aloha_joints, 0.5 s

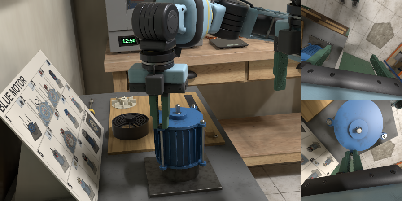R joints 134 -2 -98 40 106 -96 -18, 635 -24 164, 0 0 -100, -87 50 0, 9. L joints 143 36 -82 106 115 -105 76, 431 144 251, 0 0 -100, 0 100 0, 110. Torso joints 378. Base. Camera 837 624 479, -25 -90 -36, -95 29 -6
[2.489, 0.622, -1.425, 1.859, 2.013, -1.829, 1.320, 1.00, 2.344, -0.042, -1.712, 0.703, 1.855, -1.676, -0.307, 0.08, 0.378, 0.000, 0.000, 0.000]

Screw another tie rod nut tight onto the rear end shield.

[2.489, 0.622, -1.425, 1.859, 2.014, -1.829, 1.321, 1.00, 2.379, -0.044, -1.805, 0.710, 1.948, -1.642, 0.785, 0.00, 0.378, 0.000, 0.000, 0.000]
